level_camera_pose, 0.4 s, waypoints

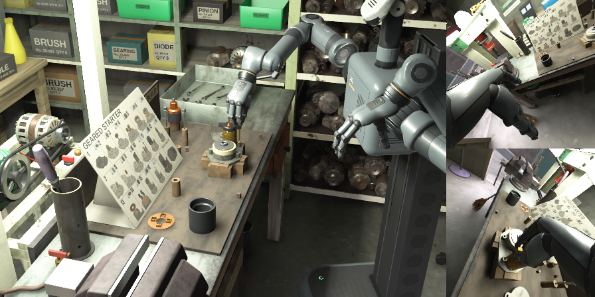R 53 882 1744, -3 100 -3, -56 -4 -83, 5, tips 16 36 123, 24 57 124, 6 59 124, -14 43 56. L 330 672 1193, 0 100 -1, 100 0 8, 96, tips 17 13 122, 29 -106 123, 6 -107 125, -18 -107 121. Base. Camera 1848, 0 49 87, 100 1 0
R513721686497600497444496417005t500500500i500500500m500500500r500500500 L582668548500600499600500508096t500500500i500500500m500500500r500500500 B500500500

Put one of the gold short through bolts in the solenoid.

R513720686497600496432495427000t502512496i499492497m500493497
